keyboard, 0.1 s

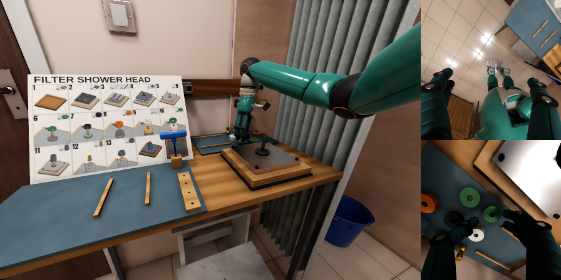R 130 201 561, -2 100 0, -47 -1 -88, 41, tips 0 -30 145, 12 29 146, -12 29 146. L -298 -137 -91, 5 100 6, 59 -7 81, 126, tips 0 75 145, 12 -74 147, -12 -74 147. Base. Head -52 22. Camera 252, 0 37 93, 100 0 0

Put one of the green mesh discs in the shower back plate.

R> f4 x1
